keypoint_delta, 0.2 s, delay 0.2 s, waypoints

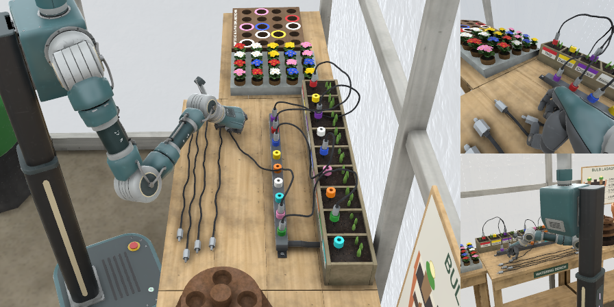R -40 1174 1436, -11 92 37, 96 1 28, 14, tips 17 26 106, 17 68 107, 7 43 74, -10 40 66, -22 39 59. Base. Camera 1192, -2 67 74, 100 3 0

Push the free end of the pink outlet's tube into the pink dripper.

R510514505495500497503499501t500500500i499501500m500500500r500500499l500500500 B500500500
